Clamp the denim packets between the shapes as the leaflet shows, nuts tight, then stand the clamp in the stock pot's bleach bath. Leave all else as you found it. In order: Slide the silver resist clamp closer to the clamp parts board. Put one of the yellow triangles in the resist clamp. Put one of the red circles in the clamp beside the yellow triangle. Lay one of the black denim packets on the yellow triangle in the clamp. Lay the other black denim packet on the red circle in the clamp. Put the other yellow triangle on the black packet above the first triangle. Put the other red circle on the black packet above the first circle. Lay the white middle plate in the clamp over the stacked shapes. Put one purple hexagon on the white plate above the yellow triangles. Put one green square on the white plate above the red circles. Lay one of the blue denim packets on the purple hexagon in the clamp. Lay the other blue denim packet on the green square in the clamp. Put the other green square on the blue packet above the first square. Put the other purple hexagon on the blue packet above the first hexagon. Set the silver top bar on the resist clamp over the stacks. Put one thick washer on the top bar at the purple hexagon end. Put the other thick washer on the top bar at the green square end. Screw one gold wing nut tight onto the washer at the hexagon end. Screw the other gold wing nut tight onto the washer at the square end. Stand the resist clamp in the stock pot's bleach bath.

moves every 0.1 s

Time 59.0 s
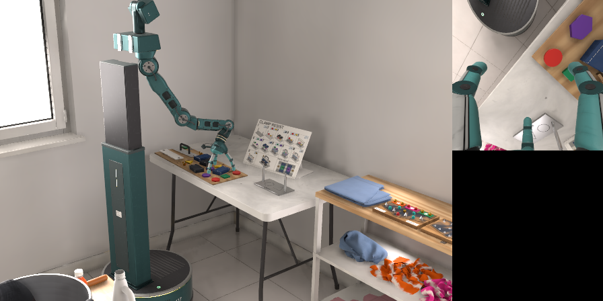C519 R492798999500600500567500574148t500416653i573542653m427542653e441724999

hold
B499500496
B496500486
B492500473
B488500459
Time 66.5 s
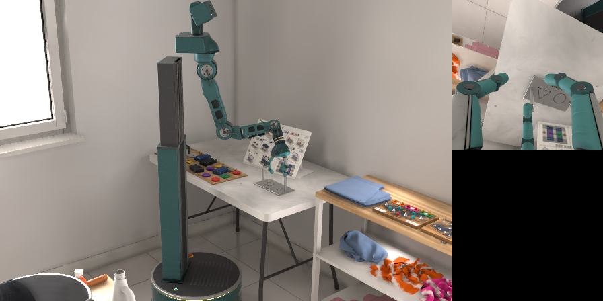C519 R575786990500600500449500586069t500454653i536521653m464521653e500732999

R512503517500482500500t500505500i495497500m505497500
R511504518500482500500t500505500i495497500m505497500
R511503518500481499500t500505500i495497500m505497500
R511503518501481499500t500506500i495497500m505497500
R511504516501482500500t500506500i495497500m505497500
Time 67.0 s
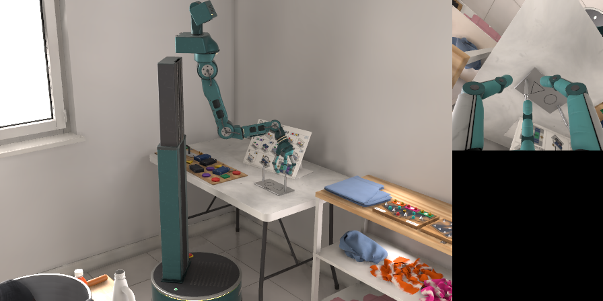C519 R581788999500600500423500564053t500462653i529517653m471517653e502732999

R511504516500482500500t500506500i495497500m505497500
R512504517500482500500t500506500i495497500m505497500
R511505518500482500500t500506500i495497500m505497500
R511505517501482499500t500506500i495497500m505497500
R510504516501483499500t500506500i495497500m505497500
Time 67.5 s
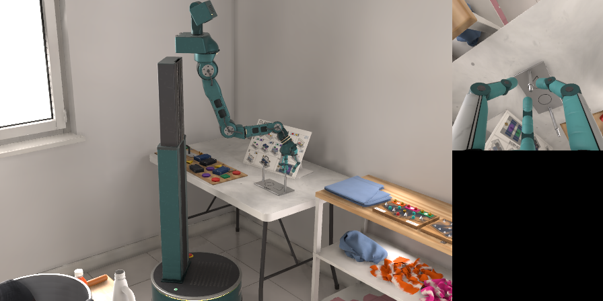C519 R588790999500600500406500534035t500472653i522512653m478512653e505731999

R509504514500485500500t500506500i495497500m505497500
R507503510500488500500t500506500i495497500m505497500
R505502507500492500500t500506500i495497500m505497500
R502501504501496500500t500506500i495497500m505497500
R500500501t500506500i495497500m505497500
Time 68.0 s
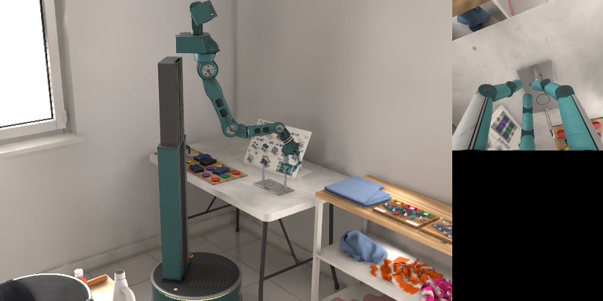C519 R590792999500600500402500518018t500481653i515508653m485508653e508730999

Rt500506500i495497500m505497500
Rt500506500i495497500m505497500
Rt500506499i494497499m506497499
Rt500506499i494497499m506497499
Rt500505500i495497500m505497500
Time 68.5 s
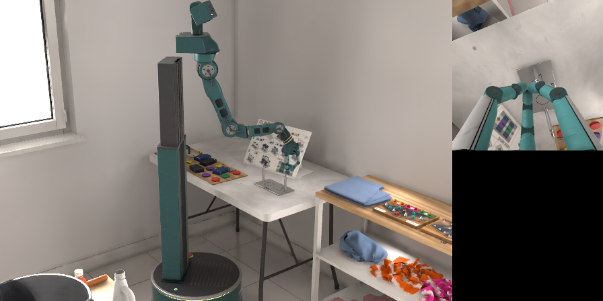C519 R590791999500600500402500518001t500490652i507504653m493504653e507730999

Rt500504500i496498500m504498500
Rt500505500
Rt500503498i495497497m505497497
Rt500505498i492496496m508496496
hold
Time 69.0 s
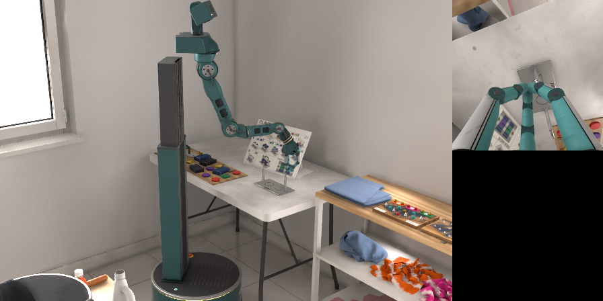C519 R590791999500600500402500518000t500492653i507504654m493504654e507730999

Rt500505498
hold
R500504499
R499510498
R499518497i493496496m507496496
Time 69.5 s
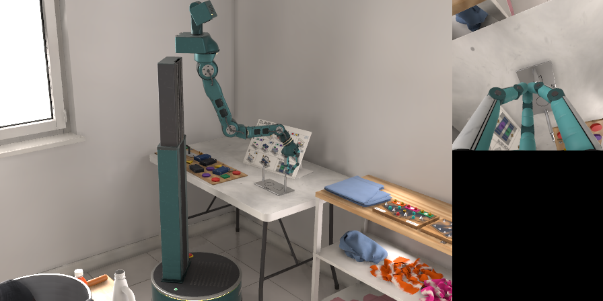C519 R590794999500600500402500518000t500492653i506504654m493504654e507730999

R499526497
R500530498
R500531499
R500528499
R500522500i494496496m506496496
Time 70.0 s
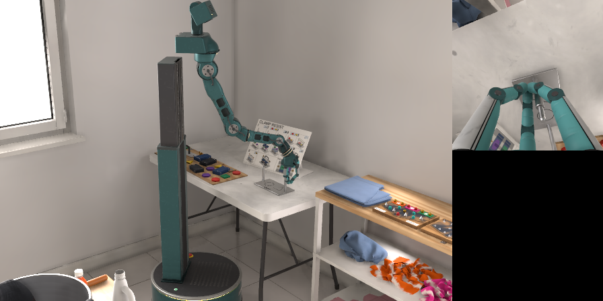C519 R590810999499600500402499518000t500492653i506504654m494504654e511729999

R498515501
R494508501
R489503501500499500500
R486500500500497499500
R480501499500496500500t500504498i495497497m505497497
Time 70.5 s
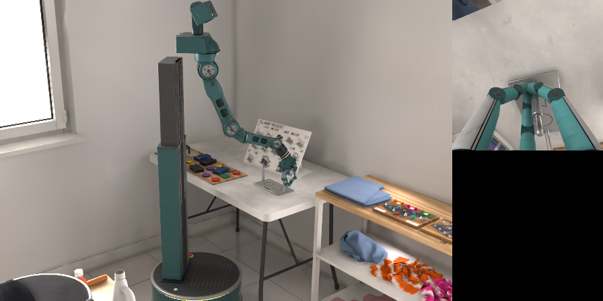C519 R587813999501600500401501516000t500492653i506503653m494503653e508730999

R474501499500495501500
R473501500
R477501502500500502500i495497497m504498497
R481501503500504502500i495497497
R482501503501508501500
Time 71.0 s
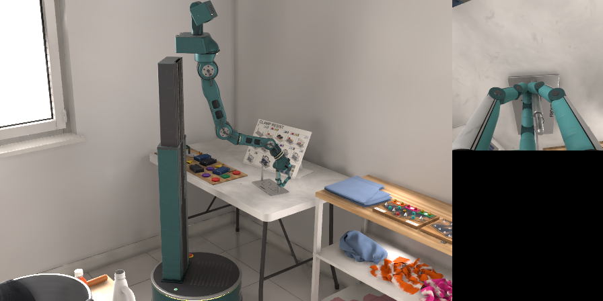C519 R578813999501600499401501515000t500492653i507504654m494504653e499733999

R481501503501511501500i495497496
R479501503500514501500t500503498
R479501503500514501500
R480501504501512501500
R483501505501510502500
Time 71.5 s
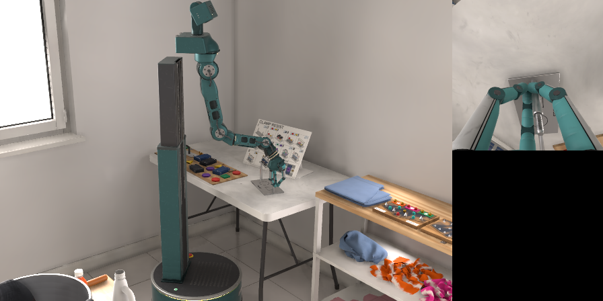C519 R571813999501600500407502536000t500492652i507504653m494504653e492734999

R484501505501508502500m504498497
R482501505501506501500
R476500507500506501500
R472500508500506501500
R474500509501504501500
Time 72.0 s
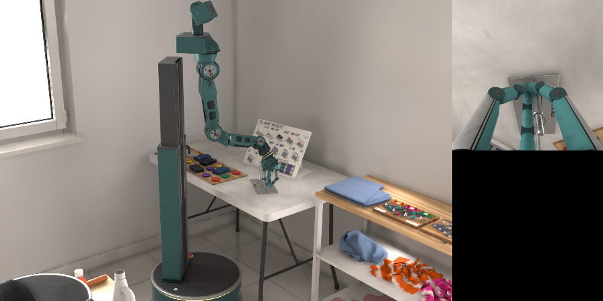C519 R563813999501600499411501545000t500492652i507504653m493504652e485735999

R477500510501501501500
R480501510501497501500
R481500510501493501500i494497497
R479500511501491501500
R479500511501491500500
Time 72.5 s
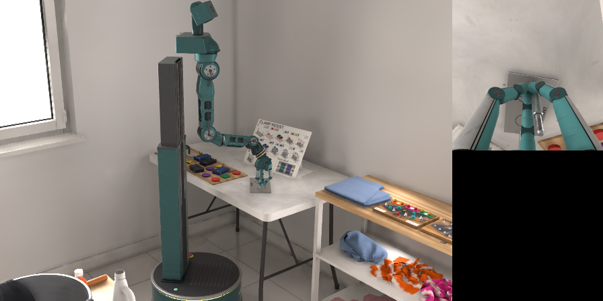C519 R553813999500600499407501536000t500492652i508505653m494504652e476735999

R481500510501493500500
R480500510501494501500i493496497
R477501511501496501500
R472501513501498501500
R465501516
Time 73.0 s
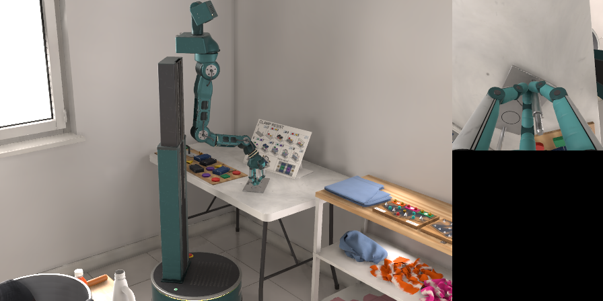C519 R542813999501600499404501527001t500492652i509505654m494504652e468735999

R460501519501501501500i491495496
R459501521501502501500t500502498
R461501521501500501500
R463501521501495501500i491495496m502499499
R465501521501495501500m502499499
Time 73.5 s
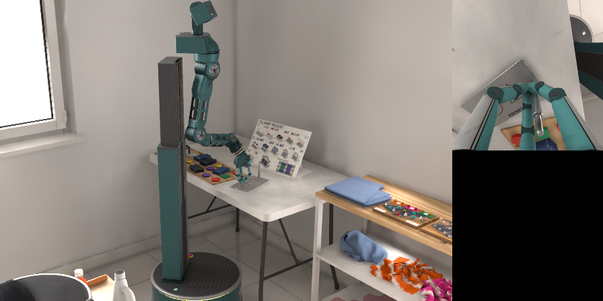C519 R523813999501600499403501524000t500491652i507504654m495503651e462733988

R467500520501501501500
R472500517501505501500i493496496
R478500513501505501500m501499499
R485500509501504501500i494497496
hold
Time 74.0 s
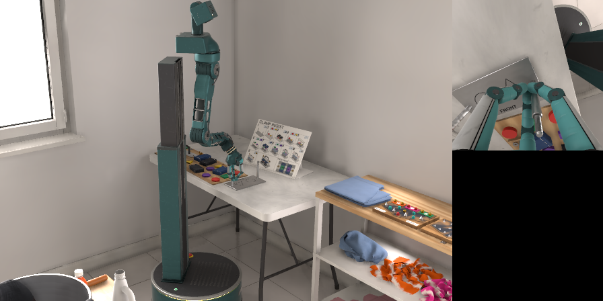C519 R513813999501600500405501530000t500491652i507504654m494503651e468732983

R495500503
Rt500502499m501499499
Ri494497497
hold
R500498500
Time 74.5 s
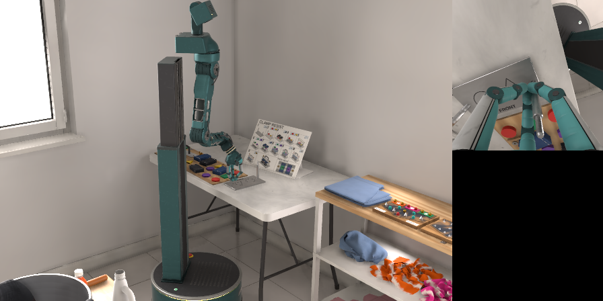C519 R513813999500600500405500530000t500491652i507504653m494504651e468732983

R503495499m501499499
R504486499t500503499
R502476499
R500467499
R500463500
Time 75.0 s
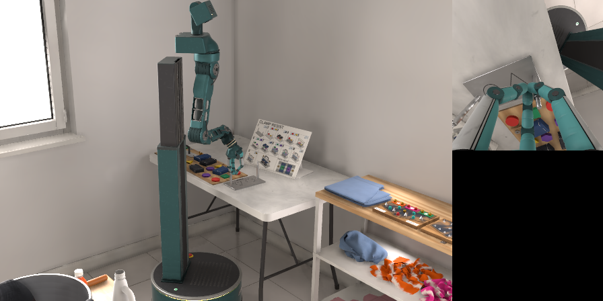C519 R514801999500600500405500530000t500492652i507504653m493504651e466732981

R500466500
R500475500
R500486500
hold
R500499500
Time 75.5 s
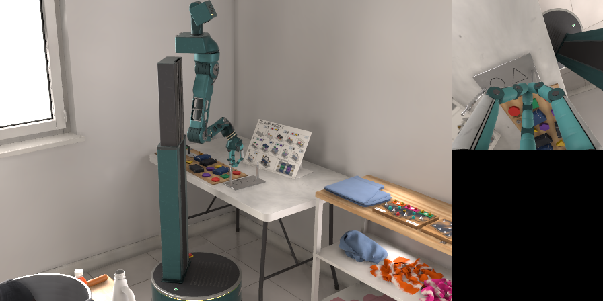C519 R514792999500600500405500530000t500492652i507504653m493504651e465731980

hold
hold
R499497506500499500500t500500499i498499497m499500499
R497492513t500490500i508505499m489506501
R493486524500497500500t500484500i518511500m479512502
